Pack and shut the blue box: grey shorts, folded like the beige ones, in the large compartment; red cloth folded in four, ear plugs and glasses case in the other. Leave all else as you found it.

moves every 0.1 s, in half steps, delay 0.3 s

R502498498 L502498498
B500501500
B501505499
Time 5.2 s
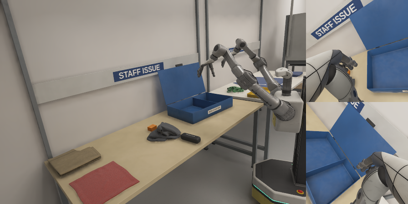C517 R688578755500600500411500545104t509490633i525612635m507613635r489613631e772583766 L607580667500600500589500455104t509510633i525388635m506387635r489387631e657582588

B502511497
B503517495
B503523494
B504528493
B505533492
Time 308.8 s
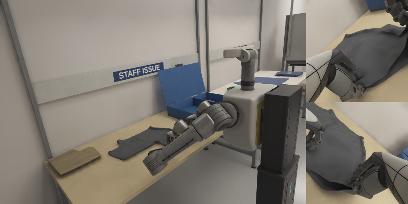C517 R557671599497600502426496567000t518548632i526560635m506560635r489555631e653640626 L520684571496600507549508413012t517460632i524434634m507431635r489432632e488648470

Rt502521490 Lt500487495i499510497m499505499r500502500
Rt502521490 Lt500486494i499512496m499506498r500503500
Rt502521490 Lt500486494i498512496
Rt502521490 Lt501485494m500506498r500503500
Rt502521490 Lt501485494i498512496
Rt502521490 Lt501485493i498513495m500506498
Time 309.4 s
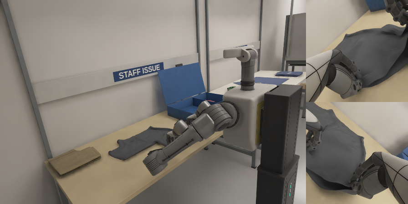C517 R557671599497600502426496567000t518548632i526560635m506560635r489555631e653640626 L520684571496600508549509413000t519452630i525437634m506437634r489437632e488649470

Rt502521490 Lt501484493i498514495m500507498r500502500
Rt502521490 Lt501484493
Rt502521490 Lt501483493
Rt502521490 Lt501483492i498514495m500507497
Rt502521490 Lt501483492
Rt502521490 Lt501482492i498515494r500501499
Rt502521490 Lt501482492
Rt502521490 L500494500t501482492m499508497r500501500
Rt502521490 L500484502498500498500t501482491
Rt502521490 L499472504498498498500t501482491r500501500
Rt502521490 L497460507496496499500t501482492
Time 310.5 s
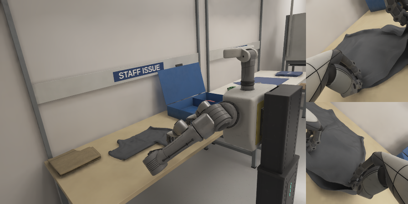C517 R557671599497600502426496567000t518548632i526560635m506560635r489555631e653640626 L520684571496600508549509413000t518452631i526438635m507438634r489442631e488649470

Rt502521490 L495456509496496499500t501482492
Rt502521490 L497456509496498499500t501482492e484472527
Rt502521490 L499464504498498498500t501481491i496515494
Rt502521490 L498472502498498498500t501481491m500508497r500501500
Rt502521490 L498486500t501481491
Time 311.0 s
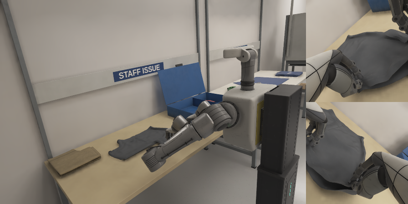C517 R557671599497600502426496567000t518548632i526560635m506560635r489555631e653640626 L519676572497600505551506414000t518452631i526438635m506439635r489443631e487645474

Rt502521490 L500494500t501481491
Rt502521490 Lt502481491i497516494
Rt502521490 Lt502481491
Rt502521490 Lt502481491
Rt502521490 Lt502480491r500501500
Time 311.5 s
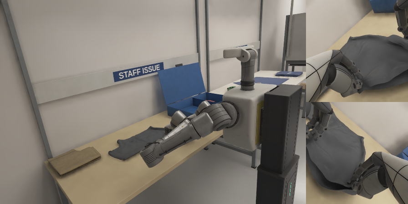C517 R557671599497600502426496567000t518548632i526560635m506560635r489555631e653640626 L518671573498600503552504414000t518452632i525438635m506440635r489444631e485642477

R498490502t502521490 L498490502t502480491m500507497
R493480509500500498500t502521490 L493480509498500500500t502480491
R487468518498500498500t502521490e487468517 L489468518498498498500t502480490i498516493
R482460525497500496500t502521490 L484458525495498497500t502479490m500508496
R479454530497500496500t502521490 L480454528t502479490
R477456532497500496500t502521490 L479456530496500499500t502479490
R475460533495500497500t502521490 L479460530496498499500t502479490
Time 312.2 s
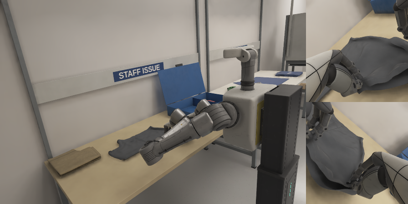C517 R556667601498600501426498567000t518548632i526560635m506560635r489555631e651637627 L517667575499600502552502415000t518452632i524439635m506440635r489445631e484639480

R476464537t502521490 L477464532497498496500t502479490
R474470537498500498500t502521490 L477470534497498496500t502480490
R474476537497500496500t502521490 L476474535498500498500t502480490
R472478539t502521490 L474478537498500498500t502479490
R471480542498500498500t502521490 L472480537498500498500t502480490e499474529
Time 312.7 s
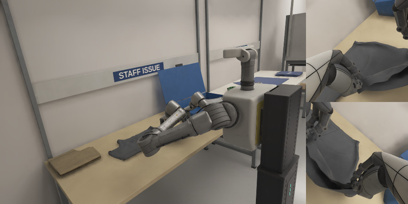C517 R549657610501600498426502567000t518548632i526560635m506560635r489555631e646627631 L511657584501600498553498415000t518452632i524439635m507440635r489445631e482631488

R469482544498500498500t502521490 L470482540t502480490e499472531
R467484546498500498500t502521490 L471484542498500500500t502480490
R469486546500500498500t502521490 L471488542498500498500t502480490
R469490546500500498500t502521490 L470490540498500498500t502480490
R471496544t502521490e476484500 L470496538t502480490
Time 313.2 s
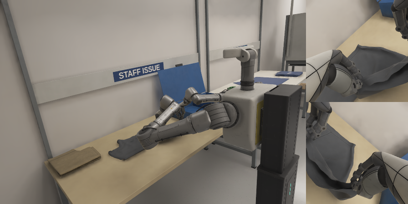C517 R541652621505600495426507566000t518548632i526560635m506560635r489555631e641621633 L504652594503600495553494415000t518452632i524439635m507440635r489445631e481625496

R471502542500500500500t502521490e480488499 L472502539500500500500t502479490
R471508542500500500500t502521490 L472508539t502479490
R469516544t502521490 L472514539500500500500t502479490
R469522544500500500500t502521490 L472520537500500500500t502480490
R471524542500500498500t502521490 L472524537498500500500t502480490
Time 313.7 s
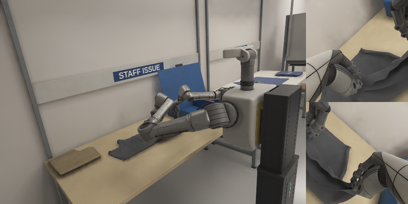C517 R533651634507600494426509566000t518548632i526560635m506560635r489555631e635617633 L496651605505600492553491416000t518452632i524439635m507441635r489445631e483620504

R472526539t502521490 L474528537t502479490
R474526537500502500500t502521490 L476526535500498500500t502479490
R476528537t502521490 L477528532t502479490
R476530535500500500500t502521490 L477530530500500500500t502480490
R477532532t502521490 L477534530t502480490
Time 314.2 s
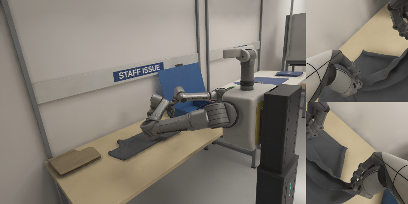C517 R524656645509599492426512566000t518548632i526560635m506560635r489555631e628617632 L488656616506599490553488416000t518452632i524439635m507441635r489445631e487620512

R477534532500500500500t502521490 L478534528500500500500t502479490
R479538532t502521490m500493497 L480538528t502479490
R478542528500500500500t502521490 L480540528t502479490
R484538523t502521490 L483536521t502479490
R487528517t502521490 L488528514500500500500t502479490
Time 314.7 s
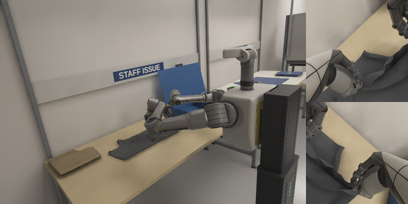C517 R518665655510599491426514566000t518548632i526560635m506560635r489555631e620619628 L481665624507599488553486416000t518452632i524439635m507441635r489445631e492620520

R493516509t502521490 L495516507t502479490
Rt502521490 Lt502479490
Rt502521490 Lt502479490
Rt502521490 Lt502479490
Rt502521490 Lt502479490
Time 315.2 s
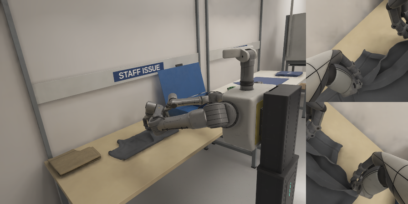C517 R513674661510599490426514566000t518548632i526560635m506560635r489555631e613620625 L477673630508599488553485416000t518452632i524439635m507441635r489445631e497621526

Rt502521490 Lt502479490
R502498498500496500500t502521490 L500498498500504500500t502479490
R500498500500490500500t502521490 L500498500500510500500t502479490
R500498502500484498500t502521490 L498498500500516500500t502479490
R498498502500478498500t502521490 L498500500500522500500t502479490
R498498502500474498500t502521490 L496498501498526500500t502479490
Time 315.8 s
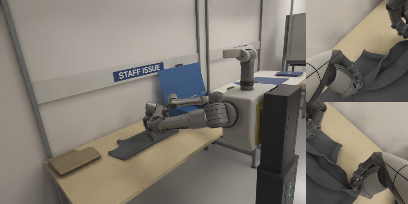C517 R513674661510599491425514565000t518548632i526560635m506560635r489555631e614621625 L477674630507599488552486416000t518452632i524439635m507441635r489445631e497621526

R499498504500472498500t502521490 L498498500498528500500t502479490
R499498504500472498500t502521490 L498498500498528498500t502480490
R499498504498472500500t502521490e479480496 L498500500498528498500t502480490
R499498504498474500500t502521490 L498498500500528500500t502479490
R501498504500474498500t502521490 L498496500500526500500t502479490
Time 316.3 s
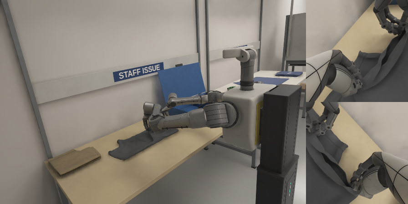C517 R513674663514599493414516549000t518548632i526560635m506560635r489555631e612618625 L476674631504599485534485407000t518452632i524439635m507441635r489445631e498619527

R500498500500476498500t502521490 L498498498500522500500t502480490
R500496500500482500500t502521490 L498498498500518498500t502480490
R502498500500490500500t502521490 L500498498500510500500t502480490
Rt502521490 L504496497500504500500t502480490
Rt502521490 Lt502480490
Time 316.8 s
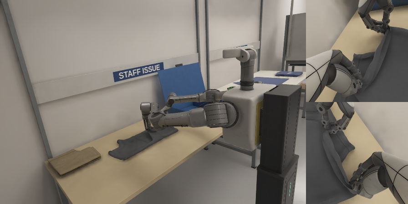C517 R512675665516599495405517526000t518548632i526560635m506560635r489555631e608614624 L475674632501599483510483402000t518452632i524439635m507441635r489445631e500616530

Rt502521490 Lt502480490
Rt502521490 Lt502480491
Rt502521490 Lt502480491
Rt502521490 Lt502480490
R505496495t502521490 L503498493t502479490i498517493
Rt502521490 Lt502480490
R504498497t502521490 L501498494t502480490
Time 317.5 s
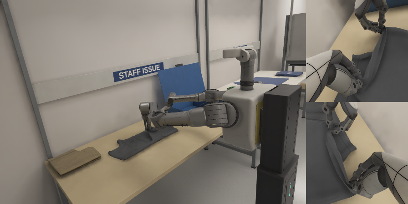C517 R512675665517599496404517522000t518548632i526560635m506560635r489555631e607614623 L475675632501599483505483402000t518452632i524439635m507441635r489445631e500615531

R502498498t502521490i496485494 Lt502480490
Rt502521490 Lt502480490
R502498498t502521490 Lt502480490
R502506498t502521490m500493497 L502504498t502480491
R502512498t502521490 L500512498t502480491
R502516500t502521490 L500516498t502480490
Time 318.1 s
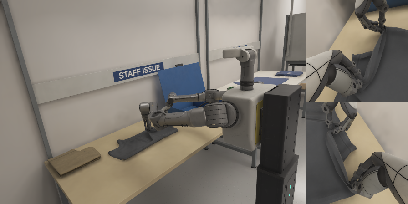C517 R512675665517599496404517522000t518548632i525560635m506560635r489555631e607614624 L474675632501599483505483402000t518452632i525439635m507441635r489445631e500616531

R500514500t502521490 L500514498t502479490
R500514498t502521490 L498514498t502479490
R502512498t502521490 L500512500t502479490
Rt502521490 L502506498t502479490
Rt502521490 L503500495498500502500t502479490
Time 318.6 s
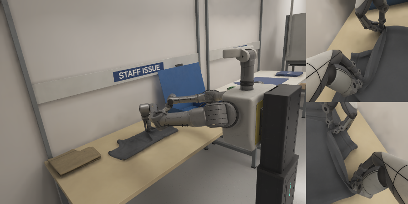C517 R512678665517598496404517522000t518548632i525560635m507559635r489555631e605615622 L474678632501599483505483402000t518452632i525439635m507440635r489445631e502616533

Rt502521490 Lt502479490
Rt502521490 Lt502479490
Rt502521490 Lt502479490
Rt502521490 Lt502479490
Rt502521490 Lt502479490
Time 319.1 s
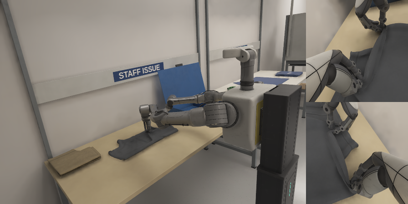C517 R512680666517599496404517522000t518548632i525560635m507559635r489555631e605616621 L473680633500598482505482402000t518452632i525439635m507440635r489445631e505616535

Rt502521490 Lt502479490
Rt502521490 Lt502479490
Rt502521490 Lt502479490
Rt502521490 Lt502479490
Rt502521490 Lt502479490
Rt502521490 L503498495t501483493i497514495m499506497r500499500
Rt502521490 L504498499t500494498i498508497m499503499r500497500
Rt502521490 L504498501t498508501i499499499m500496500r500492500
Rt502521490 L504496501t499507502i500501500m500499500r500495500
Rt502521490 L502496500502500500500t498511502i500497500m501496500r500494500
Rt502521490 L504496501t499506501m500498500r500498500
Rt502521490 L504496501t499506500i500495500m500495500r500495500
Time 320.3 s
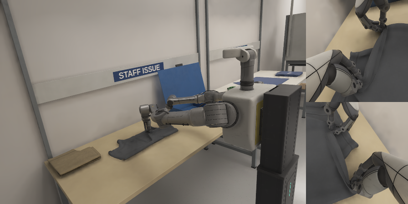C517 R512680666517599496404517522000t518548632i525560635m507559635r489555631e605616621 L474680634501598482505482402000t518454633i525439635m506440635r489441631e506615537

Rt502521490 L504496499t499506500i500493500m500493500r500493500
Rt502521490 L506496497t499507500i500492500m500492500r500492500
Rt502521490 Li500495500
Rt502521490
Rt502521490
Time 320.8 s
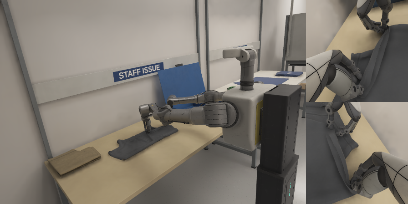C517 R512680666517599496404517522000t518548632i525560635m507559635r489555631e605616621 L473681636501599483505483402016t516466634i525434635m506433635r489433631e512612542

Rt502521490
Rt502521490
Rt502521490
Rt502521490 L503498493506500501500
Rt502521490 L497496496514500502500
Rt502521490 L490496500524500500500
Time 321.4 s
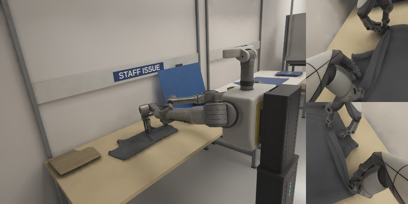C517 R512680666517599496404517522000t518548632i525560635m507559635r489555631e605616621 L473680637501599483505483402026t515471634i525429635m506428635r489428631e514611544

Rt502521490 L485494507528500499500
Rt502521490 L482494513526500500500
Rt502521490 L483494517520500501500
R504498497t502521490 L486492515516500501500
Rt502521490 L489478506513502502500
